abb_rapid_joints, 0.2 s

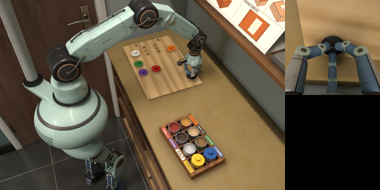R joints 28 62 68 2 46 -62, 552 -299 31, 0 0 -100, 84 54 0, 12, tips 0 -14 146, 12 7 146, -12 7 146. Torso joints 322. Base. Camera -448 -759 1090, 51 42 -75, 60 -80 -4
MoveAbsJ [28.0,61.8,68.3,2.5,46.5,-62.4], vmax, fine, tool0;
g_MoveTo 12.0;
Set_thumb [0.0,-13.6,145.7];
Set_index [12.2,7.1,145.7];
Set_middle [-12.5,7.0,145.5];
Set_torso [321.7];
Set_base [0.0,0.0,0.0];

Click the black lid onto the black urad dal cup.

MoveAbsJ [28.0,61.7,68.4,2.5,46.4,-62.5], vmax, fine, tool0;
g_MoveTo 0.3;
Set_thumb [0.0,3.0,136.3];
Set_index [-10.2,-5.6,130.4];
Set_middle [9.9,-5.6,130.2];
Set_base [0.0,0.1,0.0];
